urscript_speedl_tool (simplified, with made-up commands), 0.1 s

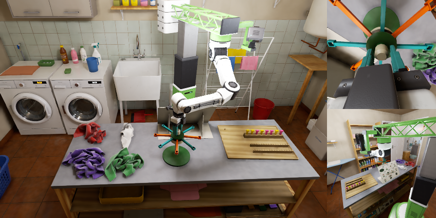R 92 848 1012, 0 100 0, -60 0 -80, 42. Base. Camera 1074, 0 56 83, 100 0 0

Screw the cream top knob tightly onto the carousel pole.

speedl(in_tool([0.000, -0.001, -0.004, 0.00, -0.01, -2.04]), a=5)
rq_move(141)
set_base([0.000, 0.000, 0.00])
